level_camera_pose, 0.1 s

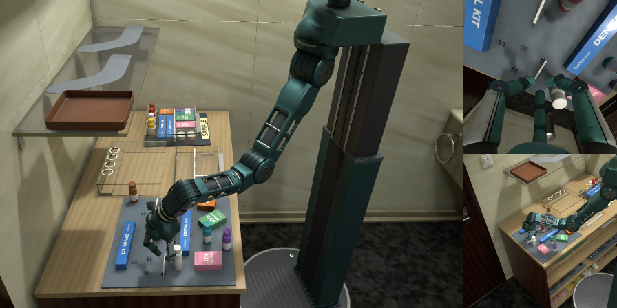R -165 939 823, 0 100 1, 100 0 4, 21, tips 0 -19 152, 16 9 152, -17 10 153. Base. Camera 1014, 2 57 82, 100 -4 0
R459735456500600501600500504021t500500500i500500500m500500500 B500500500

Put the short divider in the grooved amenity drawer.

R459737456500600500600500505021i499500500
